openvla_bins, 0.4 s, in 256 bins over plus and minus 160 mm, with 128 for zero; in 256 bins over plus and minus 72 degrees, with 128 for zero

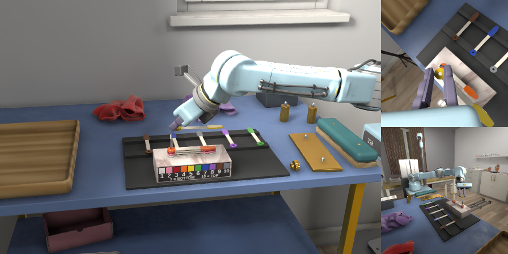R -26 -11 1015, -62 53 57, 45 -35 82, 19. Camera 547, 1 -91 -41

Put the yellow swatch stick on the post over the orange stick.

120 130 133 128 127 133 45
